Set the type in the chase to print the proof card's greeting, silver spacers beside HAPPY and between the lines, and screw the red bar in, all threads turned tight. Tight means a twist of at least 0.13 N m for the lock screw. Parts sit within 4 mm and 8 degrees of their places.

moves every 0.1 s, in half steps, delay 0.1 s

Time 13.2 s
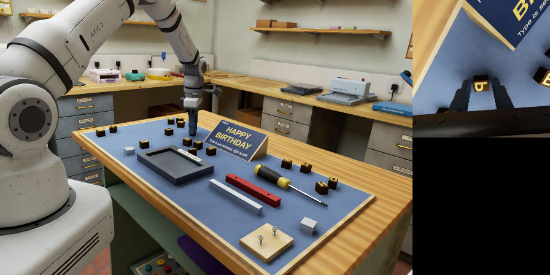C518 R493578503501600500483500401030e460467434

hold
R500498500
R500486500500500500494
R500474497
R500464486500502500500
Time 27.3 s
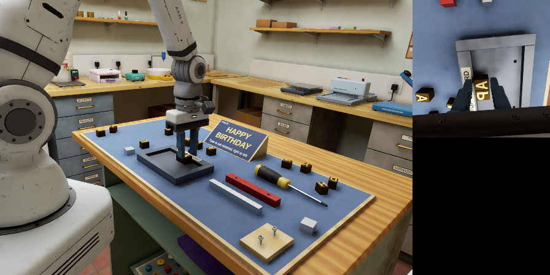C518 R491573436500600499424500435030e457437397

R561476481500484500500
R586478472500474500504
R603484466500464500500
R607490465500460500500
R609494464500458500500
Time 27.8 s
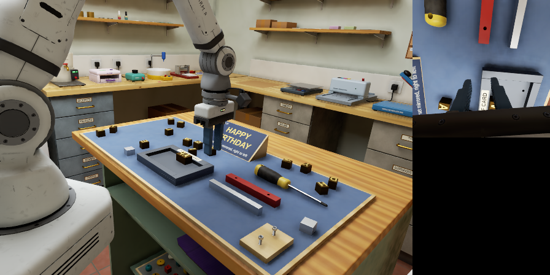C518 R511566429500600500441500420034e462437391

R610496465499456499500
R610498465499456499500
R610502465499458499506
R609502464500458500500
R609502464500456500500
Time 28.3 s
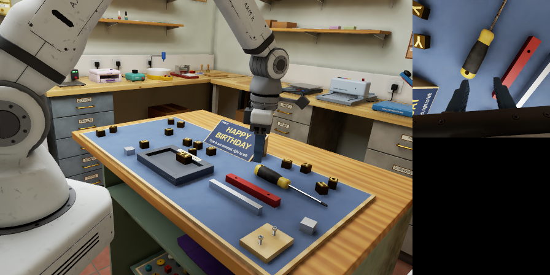C518 R540566420500600500475500403040e477444389

R609504464499456499500
R607508465499458499500
R601512468501464499500
R592516472501472499500
R565518480499482499500
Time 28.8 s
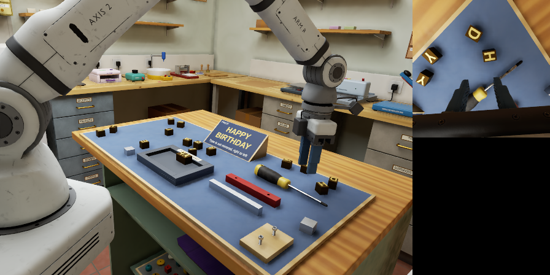C518 R567568411500600501511501401040e494456385

R538516487499492499500
R516508496
R504502499
R500500500
hold
R500502500
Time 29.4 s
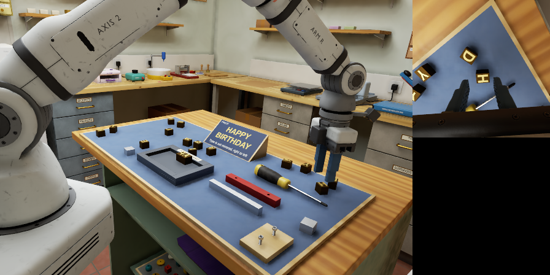C518 R575570409500600500517500401040e500462385

R497508497
R496518496
R497526494500502500500
R500530497
R499526499
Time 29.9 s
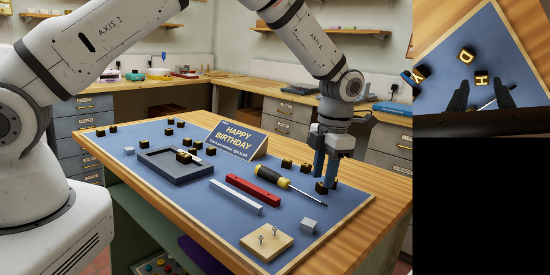C518 R574575408500600500516500401040e501464385

R500518500500500500481
R500510500
hold
hold
hold
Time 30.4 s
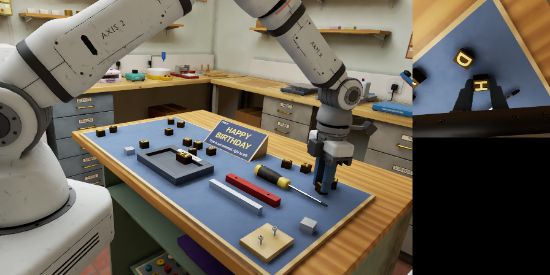C518 R574578408500600500516500401025e502466385

hold
R500498500500500500494
R500486500
R497474500
R490466502500498500500
R480466506500492500500
R459460513500476500500
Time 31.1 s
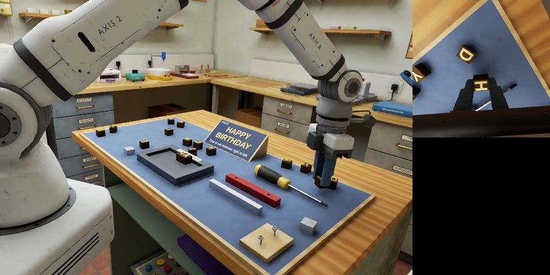C518 R573573408500600500517500402025e500463385

R437458519500456500500
R421460523500438500500
R414466525500426500500
R408474528499422501500
R406480528499422501500
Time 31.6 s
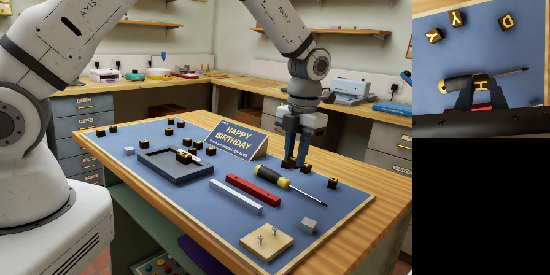C518 R555564414501600500562500422025e488450385

R406484528499422501500
R408488528500422500500
R407494526500422500500
R406498528500422503500
R406500528500422503500
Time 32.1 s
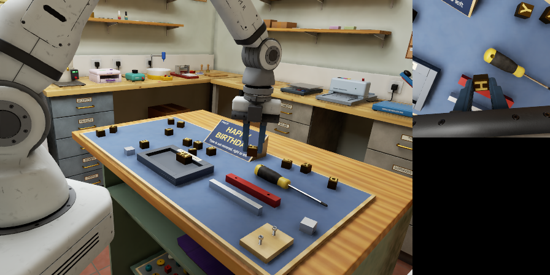C518 R530561421501600500598499482025e472440386

R407504529500422500500
R406508528500422500500
R407512526499424501500
R414518525499434501500
R424522523501448501500
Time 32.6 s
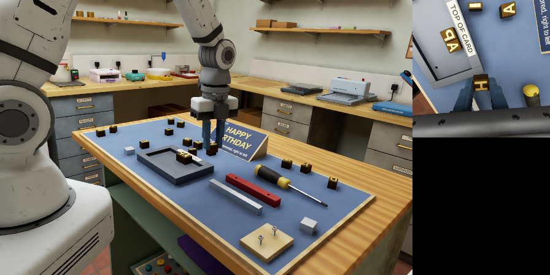C518 R506563428500600500587500549025e460435388

R445522516501470501500
R466518509501486501500
R484510504
R496502501500500500500
hold
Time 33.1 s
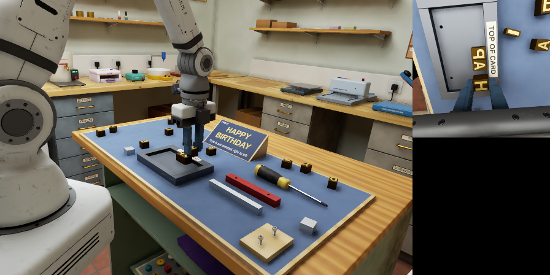C518 R495568431500600500575500566025e456435391

hold
R497510500
R497520500
R497528500
R500528500
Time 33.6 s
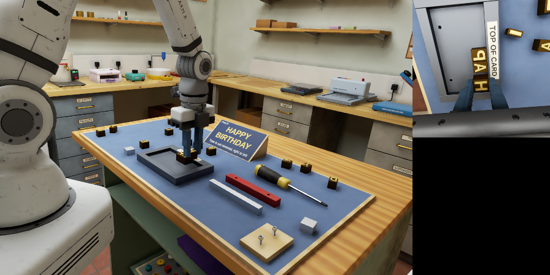C518 R495570431500600500576500566025e457435393

R499522501
R499514501
R499508501
R499504501
R499502501
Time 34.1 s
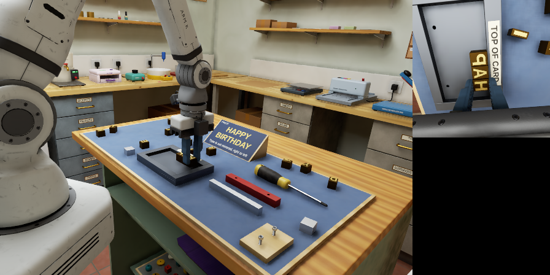C518 R494575432500600500576500565025e460438396

R499502501500500500510
R500502500500500500505
hold
hold
hold
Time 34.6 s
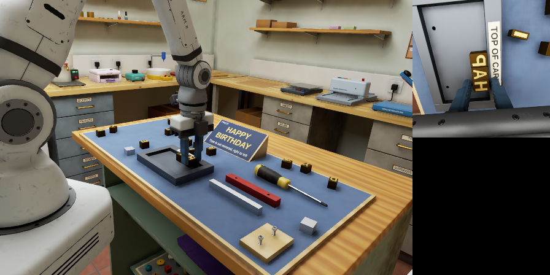C518 R494575432500600500576500565030e460438396

R499500499
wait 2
R500488500
R497474500
R486466506
R469464514500502500504
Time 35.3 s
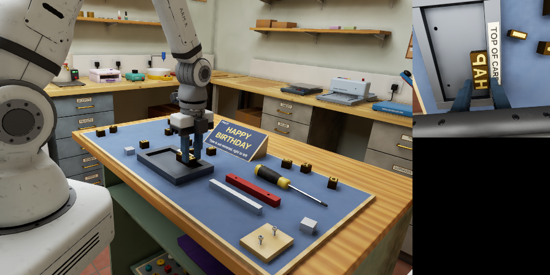C518 R494573432500600500576500565030e458437395

R442470530
R417478542500504500500
R400486548500506500500
R397492551500506500506
R396498552501506501500
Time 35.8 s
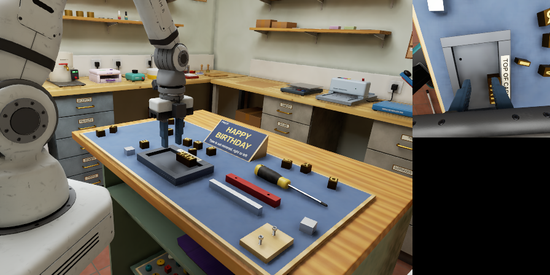C518 R477566440501600500578500563034e447433394

R397504551501506501500
R403512548501506501500
R413518543
R435520532500502503500
R462520519
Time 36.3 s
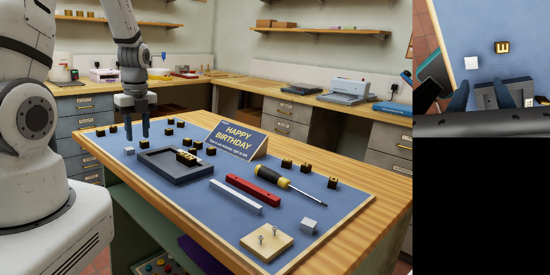C518 R452568452501600500580499559040e437434400

R486512509
hold
R500500500
hold
R500502500
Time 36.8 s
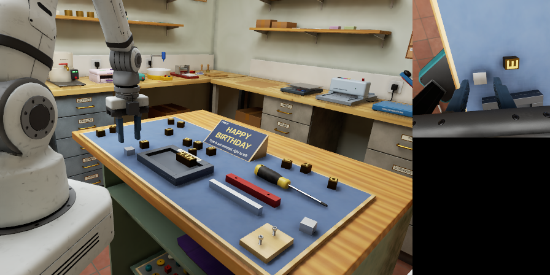C518 R447570455500600500581500559040e435435404

R500508497500502500500
R500516494
R500526494500502500500
R499532496
R500528497
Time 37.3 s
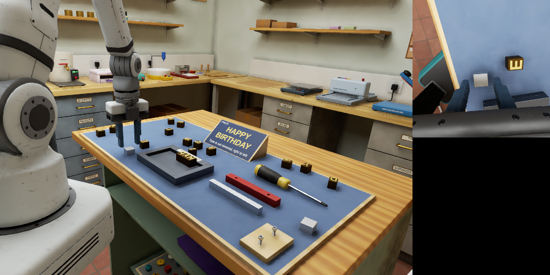C518 R447575454500600500582500558040e436436406

R500518500
R500508500
hold
hold
R500500500500500500481
hold
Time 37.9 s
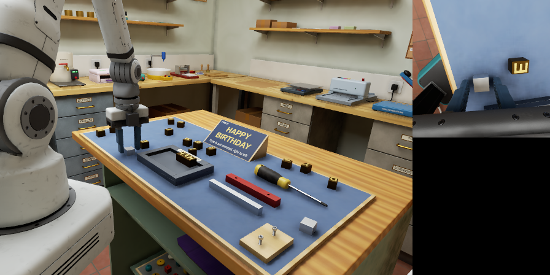C518 R447578454500600500582500558040e437438410

hold
hold
hold
hold
R500492500500500500494
R500480500
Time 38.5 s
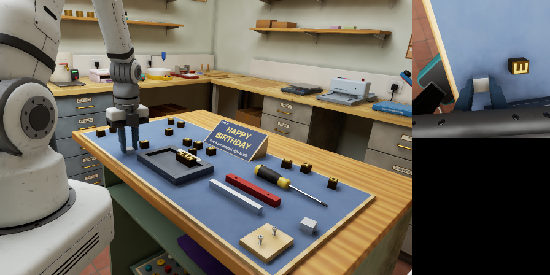C518 R447578454500600500582500558024e437439410

R504470496
R511466491
R531462483
R556460471500498500500
R577462461500496500500
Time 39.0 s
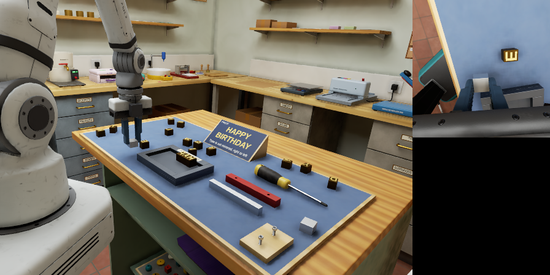C518 R452570452500600500581500558024e437435403

R589468452499494499500
R594476450499494499500
R597484449499494499500
R600492449500494497500
R598498448499494499500
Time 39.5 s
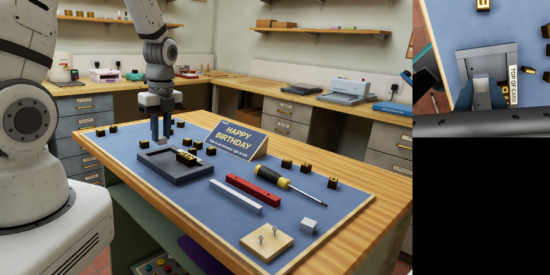C518 R475563439499600500578500562024e444431391

R594506450499494499500
R587514454
R570520465499496499500
R545522477
R523516488
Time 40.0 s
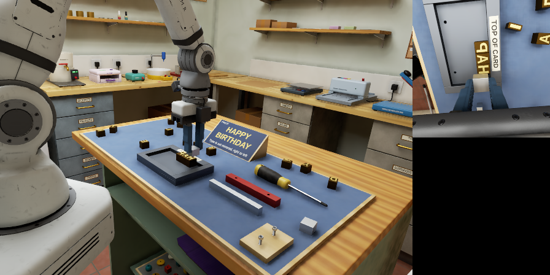C518 R496566428500600500576500565024e455433389

R507508496
hold
hold
R500510503501500499500
R500520503
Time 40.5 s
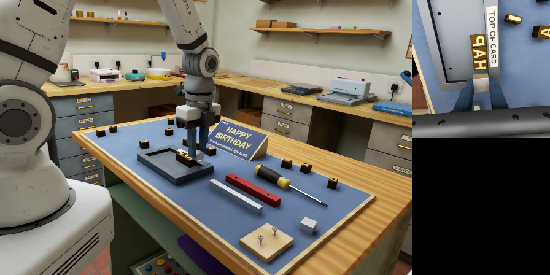C518 R498568427500600500576500566024e457435390

R499520501
R497514503
R497510503
R499512501
R500514500
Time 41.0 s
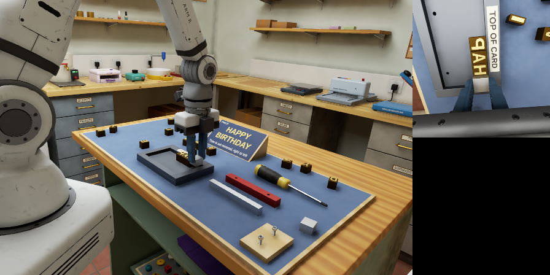C518 R498572428501600500576499566024e459436392

R500516500501500501500
R500512500
R500508500500500500510
R499504499500500500505
hold
